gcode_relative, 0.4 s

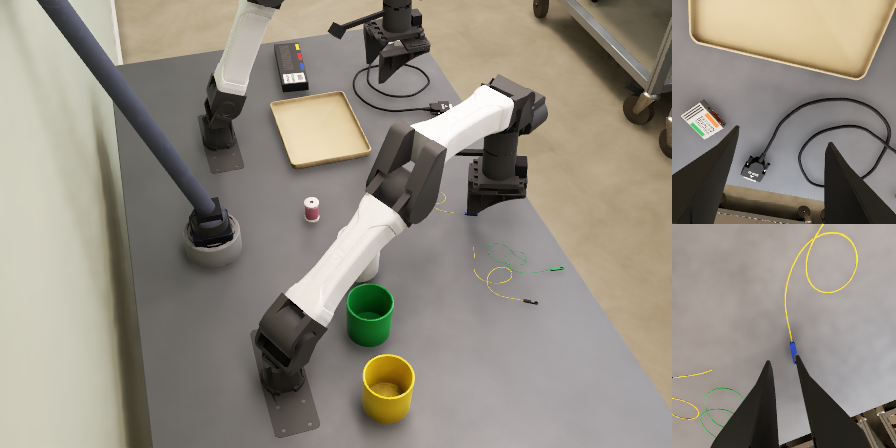R 476 -54 30, 8 -4 -100, 40 92 -1, 21. L 398 293 124, 3 -2 -100, -1 100 -2, 75. Camera -31 -917 977, 19 67 -72, 96 -27 0

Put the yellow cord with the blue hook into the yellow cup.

T1 G91 G1 X6.1 Y1.1 Z-7.4 A0.0 B-1.4 C-0.2 S21.4
